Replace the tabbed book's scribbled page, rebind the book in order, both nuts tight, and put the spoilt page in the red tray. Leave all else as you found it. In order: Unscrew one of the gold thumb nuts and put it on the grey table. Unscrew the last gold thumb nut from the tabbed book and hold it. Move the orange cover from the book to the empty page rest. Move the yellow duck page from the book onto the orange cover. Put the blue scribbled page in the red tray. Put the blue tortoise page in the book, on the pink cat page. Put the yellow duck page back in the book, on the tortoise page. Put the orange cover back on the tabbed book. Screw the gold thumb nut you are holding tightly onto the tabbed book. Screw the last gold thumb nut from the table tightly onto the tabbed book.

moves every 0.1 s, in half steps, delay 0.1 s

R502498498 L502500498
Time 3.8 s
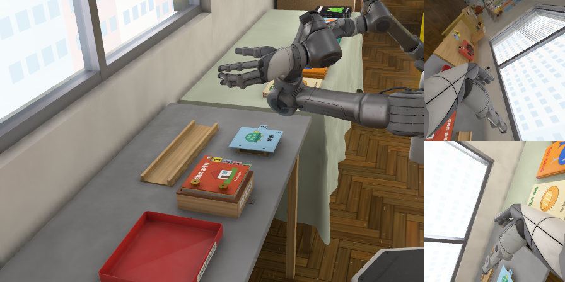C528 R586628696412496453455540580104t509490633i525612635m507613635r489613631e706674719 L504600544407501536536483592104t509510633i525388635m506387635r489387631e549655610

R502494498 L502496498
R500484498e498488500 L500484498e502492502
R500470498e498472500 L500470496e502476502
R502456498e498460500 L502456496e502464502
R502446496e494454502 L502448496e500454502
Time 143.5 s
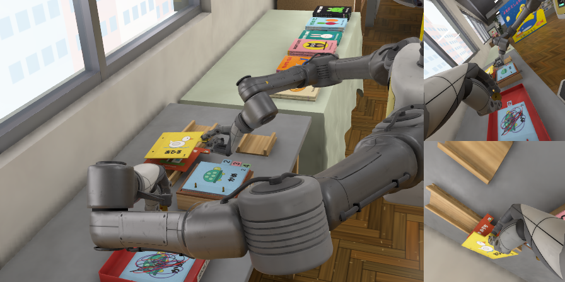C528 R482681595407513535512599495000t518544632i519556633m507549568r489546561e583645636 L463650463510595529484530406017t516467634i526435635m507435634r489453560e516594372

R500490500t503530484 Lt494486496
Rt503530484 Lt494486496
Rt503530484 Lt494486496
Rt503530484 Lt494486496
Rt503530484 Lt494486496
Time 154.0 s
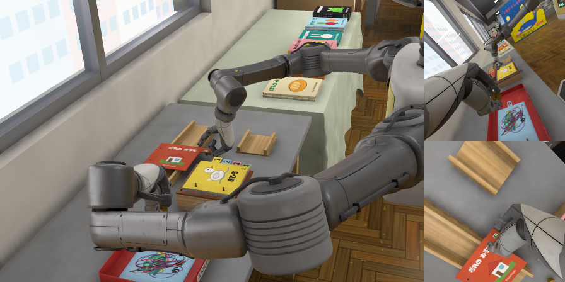C528 R482694604423556529553583480008t516533633i517569635m507547580r489544571e576635636 L463650463510595529484530406017t516467634i526435635m507435634r489453560e516594372

R512494496516500546500t502523490i504479490m500500497r500500497 Lt494486496
R512496496516500544500t502526487i505476487m500500497r500500497 Lt494486496
R510498496514500538500t502525487m500500497r500500497 Lt494486496
R508498498510500528500t503528486i505474486m500500497r500500497 Lt494486496
R506498500506500516500t503528486m500500497r500501497 Lt494486496
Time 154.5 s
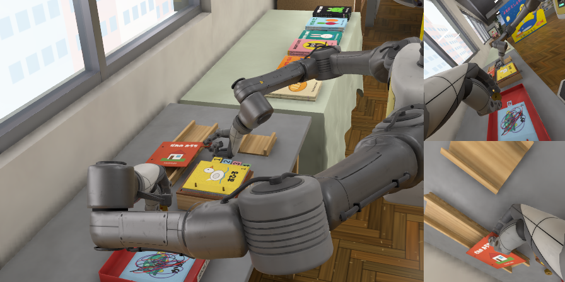C528 R484691603408519535518598493000t518544631i518557631m507547574r489544566e586640638 L463650463510595529484530406017t516467634i526435635m507435634r489453560e516594372

R504498500t503529485m500500497r500501497 Lt494486496
Rt503530485i505474486m500500497r500501497 Lt494486496
Rt503530484m500500497r500501498 Lt494486496
Rt503530484m500501497r500501498 Lt494486496
Rt503530484i505474485r500501499 Lt494486496
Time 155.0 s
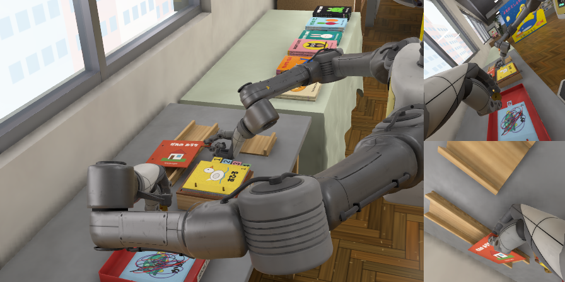C528 R484691603407512535511599496000t518544632i519556632m507547570r489545561e588642638 L463650463510595529484530406017t516467634i526435635m507435634r489453560e516594372

Rt503530484r500501499 Lt494486496
R502490500t503530484 Lt494486496
R502480500t503530484e494484502 Lt494486496
R502466502t503531484 Lt494486496
R502454502t503531484 Lt494486496
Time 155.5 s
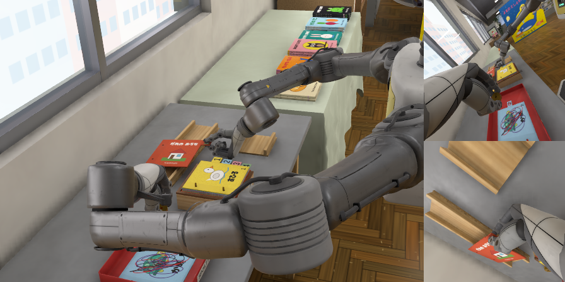C528 R484689603407512535511599496000t518544632i519556632m507548568r489546560e587641639 L463650463510595529484530406017t516467634i526435635m507435634r489453560e516594372

R502452500t503531484 Lt494486496
R502460500t503531484 Lt494486496
R502476500t503531484 Lt494486496
Rt503531484 Lt494486496
Rt503531483 Lt494486496
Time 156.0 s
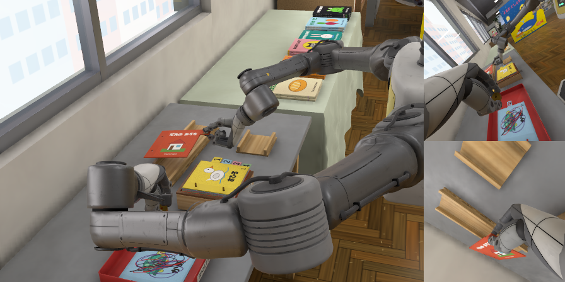C528 R484680603407512535512599496000t518544632i519556632m507548568r489546560e587635640 L463650463510595529484530406017t516467634i526435635m507435634r489453560e516594372

Rt503531483 Lt494486496
Rt504531483 Lt494486496
Rt504531483 Lt494486496
R502498500t504531483 Lt494486496
R502494498498494500500t504531483 Lt494486496
R502488494498486498500t504531483 Lt494486496
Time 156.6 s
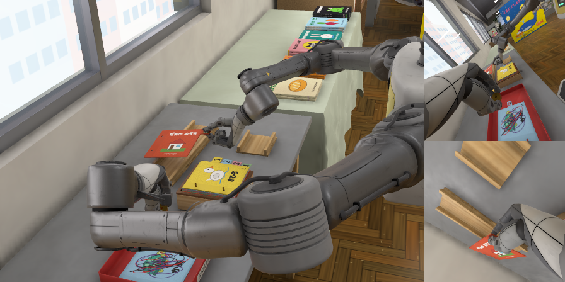C528 R484679603407512535512599496000t518544632i519556632m507548568r489546560e587635640 L463650463510595529484530406017t516467634i526435635m507435634r489453560e516594372

R504478490496472492500t504531483 Lt494486495
R506470482494456488500t504531483 Lt494486495
R504462478490444484500t504531483 Lt494486496
R502458476490438482500t504531483 Lt494487496i498508497
R500458474490436484500t504531483 Lt494487496
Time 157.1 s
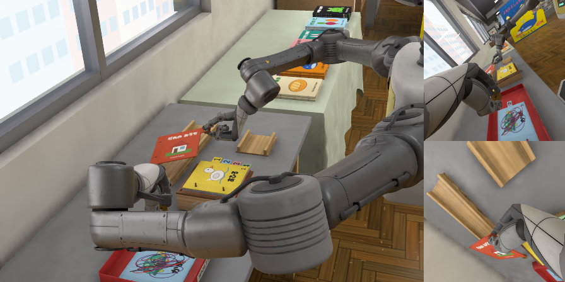C528 R484674597403523502523597496000t518544632i519556632m507548568r489546560e593623645 L463650463510595529484530406017t516467634i526435635m507435634r489453560e516594372

R500462472488434488500t504531483 Lt494486496
R498474472486432496500t504531483 Lt494486496
R498490470484432504500t504531483 Lt494486496
R498506466482434512500t504531483 Lt494486496
R498520464480436518500t504531483 Lt494486496
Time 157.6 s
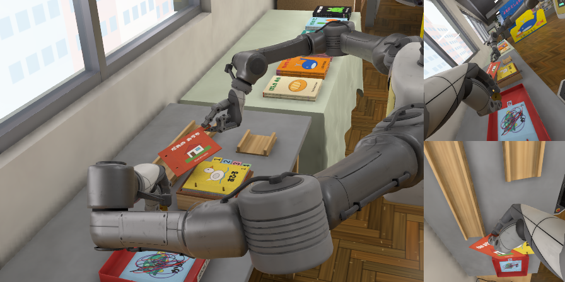C528 R484668588417528451531595502000t518544632i519556632m507548568r489546560e596623645 L463650463510595529485530406017t516468634i525435635m507435634r489453560e516594372

R496526464478438520500t504531483 Lt494486496
R496528464478438520500t504531483 Lt494486496i499507498
R496528466480446520500t504531483 Lt494486496
R496530470484456516500t504531483 Lt494486496
R498528480488470510500t504531483 Lt494486496
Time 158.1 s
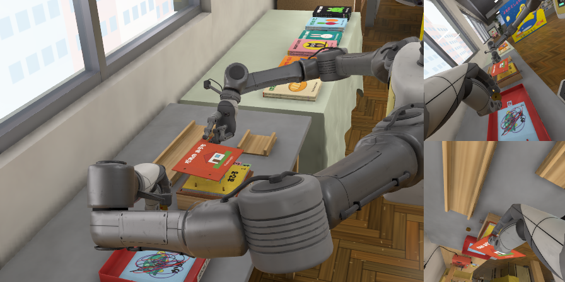C528 R484674577456503410514599497000t518544632i519556632m507548568r489546560e588646637 L463650463510595529484530406017t516468634i526435635m507435634r489453560e516593372

R502528488494484506500t504531483 Lt494486496
R502522496498494504500t504531483 Lt494486496
R504516498t504531483 Lt494486496
R502508500t504531483 Lt494486496
Rt504531483 Lt494486496
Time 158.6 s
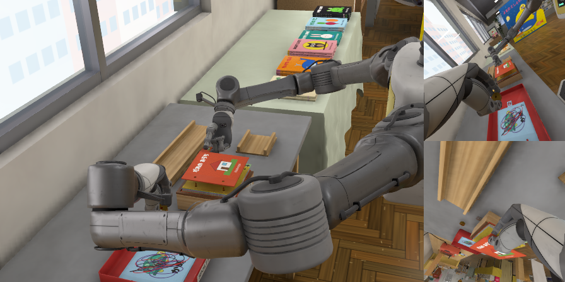C528 R485680574466498406511599494000t518544632i519556632m507548568r489546560e586651634 L463650463510595529484530406017t516467634i526435635m507435634r489453560e516593372

Rt504531483 Lt494486496
Rt504531483 Lt494486496
Rt504531483 Lt494486496
Rt504531483 Lt494486496
Rt504531483 Lt494486496
R502500500500500498500t504531483i505475486 Lt494486496
R502502500t504531483 Lt494486496
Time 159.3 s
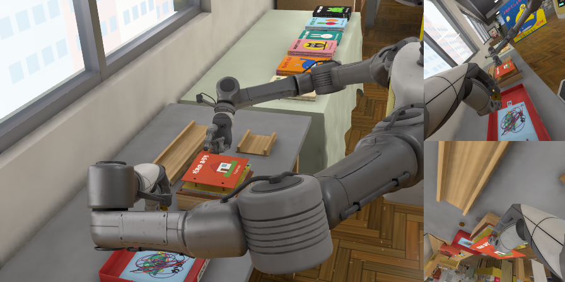C528 R484680574466498406511599494000t518544632i519556632m507548568r489546560e586651634 L463650463510595529484530406017t516467634i526435635m507435634r489453560e516593372

R502506500498500498500t504531483 Lt494486496
R504508502t504531483 Lt494486496
R504512502t504531483 Lt494486496
R502514500t504531483 Lt494486496
R502516500t504531483 Lt494486496
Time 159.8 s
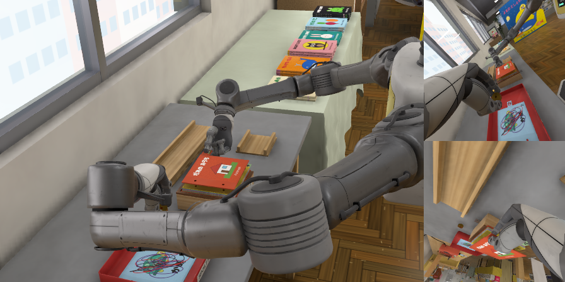C528 R485683575466498406512599494000t518544632i518556632m507548568r489546560e586652633 L463650463510595529484530406017t516467634i526435635m507435634r489453560e516593372

R502514500t504531483 Lt494486496
R502512500t504531483 Lt494486496
R502510500t504531483 Lt494486496
Rt504531483 Lt494486496
Rt504531483 Lt494486496
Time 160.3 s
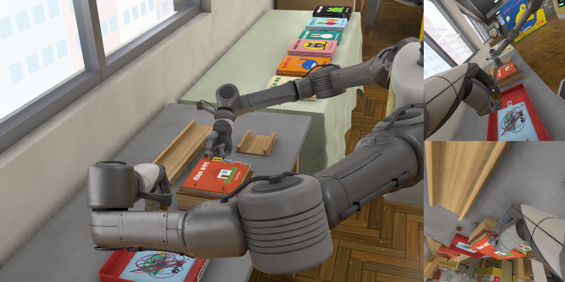C528 R484686575466498406512599494000t518544632i518556632m507548568r489546560e586654632 L463650463510595529484530406017t516467634i526435635m507435634r489453560e516593372

Rt504531483 Lt494486496
Rt504531483 Lt494486496
Rt504531483 Lt494486496
Rt505531483 L506500510t494486496
Rt505531482 L512504522498500500500t494486496
Rt505531482 L524510546494502502500t494486496
Rt505531483 L536516570492504504500t494486496
Rt504531483 L544520588490504506500t494486496
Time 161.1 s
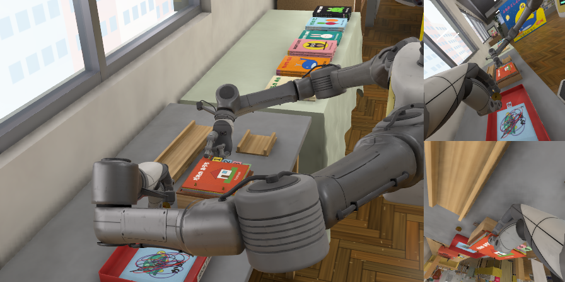C528 R484686575466498406512599494000t518544632i518557632m507548568r489546560e586654632 L466652469510596526483528405017t516467634i526435635m507435634r489453560e513594375

Rt504531483 L549522598488504506500t494486496
Rt505531483 L551524602488504506500t494486496
Rt505531483 L553526604488504506500t494486496
Rt505531483 L553524604488504506500t494486496e444484580
Rt505531483 L553524606488504504500t494486496e443482594
